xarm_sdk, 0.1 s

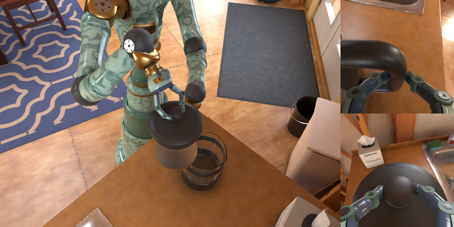R 485 -288 343, 81 -11 -58, -14 -99 0, 24, tips 0 -17 95, 0 18 96. L 420 -236 83, 18 -80 -57, -97 -22 0, 11, tips 0 12 97, 0 -10 97. Camera 742 -564 827, -43 43 -79, 70 71 1
right.set_servo_cartesian([485.3, -288.2, 343.1, -179.7, -54.7, -8.4])
right.set_gripper_position(241)
right.move_thumb(0.0, -16.6, 94.9)
right.move_index(0.0, 17.9, 96.2)
left.set_servo_cartesian([419.6, -236.4, 83.4, 179.5, -55.1, -76.7])
left.set_gripper_position(109)
left.move_thumb(0.0, 11.6, 96.5)
left.move_index(0.0, -9.9, 96.9)

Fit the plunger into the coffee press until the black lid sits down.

right.set_servo_cartesian([508.7, -251.3, 342.9, -179.7, -54.7, -3.9])
right.set_gripper_position(88)
right.move_thumb(0.0, 13.2, 76.1)
right.move_index(0.0, -23.0, 61.2)
left.set_servo_cartesian([419.4, -236.5, 83.5, 179.5, -55.1, -76.8])
left.set_gripper_position(0)
left.move_thumb(0.0, 7.9, 94.6)
left.move_index(0.0, -3.5, 94.4)
